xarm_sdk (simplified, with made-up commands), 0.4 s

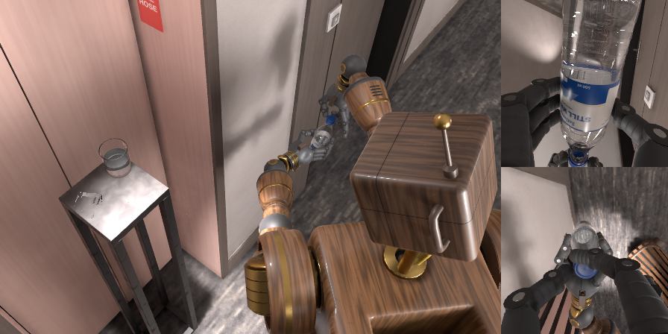R 758 -85 1137, 7 12 -99, -75 -65 -13, 31, tips 0 -23 144, 23 -7 138, 0 26 147, -23 77 145. L 764 -71 1024, 56 -83 -3, 83 55 11, 50, tips 0 36 145, 23 -31 147, 0 -32 147, -23 -33 146. Camera -302 346 2295, 60 -9 -79, -12 -99 2
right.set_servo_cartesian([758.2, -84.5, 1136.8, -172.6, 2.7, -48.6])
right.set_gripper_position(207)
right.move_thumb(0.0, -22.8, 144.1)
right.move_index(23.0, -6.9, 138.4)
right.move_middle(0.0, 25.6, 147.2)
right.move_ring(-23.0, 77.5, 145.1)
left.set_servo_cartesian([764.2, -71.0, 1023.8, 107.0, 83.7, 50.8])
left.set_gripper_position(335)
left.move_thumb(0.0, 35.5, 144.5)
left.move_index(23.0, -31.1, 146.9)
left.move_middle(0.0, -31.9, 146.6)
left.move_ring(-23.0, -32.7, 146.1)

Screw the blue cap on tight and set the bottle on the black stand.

right.set_servo_cartesian([757.4, -84.6, 1136.4, -172.6, 2.8, -48.7])
right.set_gripper_position(309)
right.move_thumb(0.0, -32.5, 145.3)
right.move_index(23.0, 41.4, 145.7)
right.move_middle(0.0, 30.2, 146.8)
right.move_ring(-23.0, 98.8, 132.2)
left.set_servo_cartesian([765.0, -71.4, 1025.1, 109.0, 83.9, 53.0])
left.set_gripper_position(234)
left.move_thumb(0.0, 13.3, 138.7)
left.move_index(23.0, -19.5, 144.4)
left.move_middle(0.0, -18.9, 144.2)
left.move_ring(-23.0, -20.6, 144.1)
